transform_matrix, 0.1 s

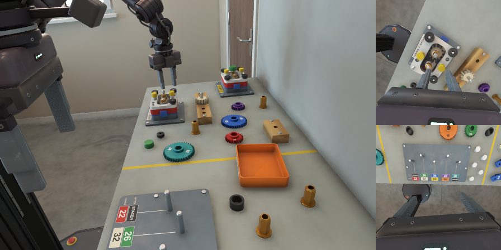R 340 -438 313, 0 0 -100, 0 -100 0, 110. L 506 231 132, 0 0 -100, 94 35 0, 39. Base. Camera 483 -712 470, 8 87 -49, 99 -14 -9
right matrix: 1.000 0.000 -0.003 0.340 0.000 -1.000 0.003 -0.438 -0.003 -0.003 -1.000 0.313; gripper: 0.110
left matrix: -0.353 0.936 -0.003 0.506 0.936 0.353 -0.001 0.231 0.000 -0.004 -1.000 0.132; gripper: 0.039
base: 0.000 0.000 0.000

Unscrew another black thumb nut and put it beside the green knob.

right matrix: 1.000 0.000 -0.002 0.340 0.000 -1.000 0.001 -0.437 -0.002 -0.001 -1.000 0.313
left matrix: 0.042 0.999 -0.002 0.520 0.999 -0.042 0.003 0.275 0.003 -0.002 -1.000 0.128
